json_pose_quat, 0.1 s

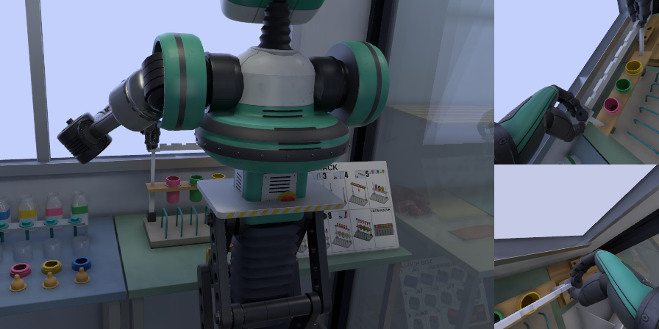R 570 -126 291, 0 -1 -100, 63 -78 1, 20, tips 13 30 124, 23 61 125, 6 68 126, -10 41 57, -21 40 52. L 570 175 289, -1 0 -100, -89 46 0, 18, tips 14 -29 124, 23 -65 126, 6 -59 123, -10 -40 58, -21 -39 53. Base. Camera -945 391 724, 89 -33 -31, -32 -94 6
{"right": {"position": [0.570, -0.126, 0.291], "rotation": [0.004, 0.943, 0.334, -0.001], "gripper": 0.020, "thumb": [0.013, 0.030, 0.124], "index": [0.023, 0.061, 0.125], "middle": [0.006, 0.068, 0.126], "ring": [-0.010, 0.041, 0.057], "little": [-0.021, 0.040, 0.052]}, "left": {"position": [0.570, 0.175, 0.289], "rotation": [0.003, 0.518, -0.856, -0.001], "gripper": 0.018, "thumb": [0.014, -0.029, 0.124], "index": [0.023, -0.065, 0.126], "middle": [0.006, -0.059, 0.123], "ring": [-0.010, -0.040, 0.058], "little": [-0.021, -0.039, 0.053]}, "base": [0.000, 0.000, 0.000]}

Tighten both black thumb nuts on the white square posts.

{"right": {"rotation": [0.004, 0.924, 0.381, -0.001], "thumb": [0.014, 0.029, 0.124], "index": [0.024, 0.061, 0.125], "middle": [0.006, 0.069, 0.125], "ring": [-0.010, 0.040, 0.059], "little": [-0.021, 0.040, 0.054]}, "left": {"position": [0.570, 0.173, 0.290], "rotation": [0.004, 0.562, -0.827, 0.002], "gripper": 0.016, "thumb": [0.013, -0.032, 0.123], "index": [0.023, -0.067, 0.126], "middle": [0.006, -0.059, 0.122], "ring": [-0.010, -0.040, 0.060], "little": [-0.021, -0.039, 0.054]}}
